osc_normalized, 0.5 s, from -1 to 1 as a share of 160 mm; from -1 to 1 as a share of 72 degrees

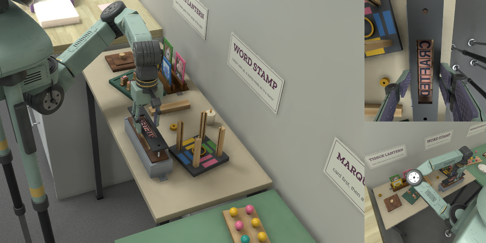R 425 -299 115, 0 0 -100, -96 28 0, 49. Base. Camera -216 -1160 990, 53 57 -63, 76 -64 5

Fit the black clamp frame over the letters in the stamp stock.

[-0.002, 0.000, -0.054, 0.000, 0.000, 0.000, 0.31, 0.000, 0.000, 0.000]
